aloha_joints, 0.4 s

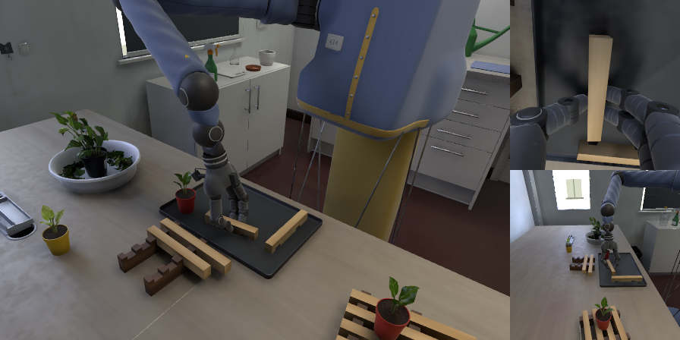R joints 96 25 -117 115 -53 2 -23, 597 23 31, -11 22 -97, -94 -35 3, 17, tips 0 -19 176, 15 20 178, -15 21 178. Torso joints 672. Camera 1048 593 626, -58 -63 -51, -75 66 4
[1.668, 0.429, -2.041, 2.002, -0.931, 0.026, -0.401, 0.11, 0.000, -0.019, 0.176, 0.015, 0.020, 0.178, -0.015, 0.021, 0.178, 0.672]

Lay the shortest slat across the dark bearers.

[1.703, 0.437, -2.023, 2.021, -0.949, 0.056, -0.381, 0.00, 0.000, 0.012, 0.160, 0.015, -0.005, 0.167, -0.015, -0.002, 0.168, 0.670]
